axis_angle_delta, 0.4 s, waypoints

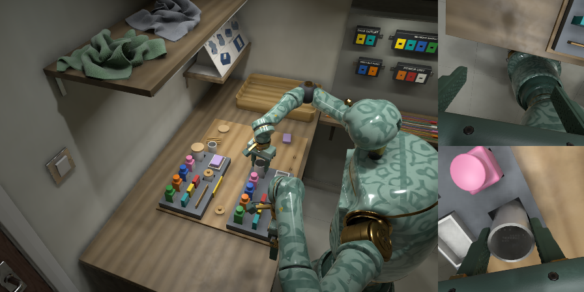R 483 -137 87, 0 -1 -100, 97 -26 0, 50. L 319 266 230, 0 0 -100, 0 -100 0, 110. Base. Camera 267 797 1058, 29 -68 -67, -93 -37 -3

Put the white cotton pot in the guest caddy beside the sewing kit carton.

right position: 0.0 -0.1 0.0; gripper: 6.5
left position: 0.0 0.0 0.0
base: 0.0 0.0 0.0
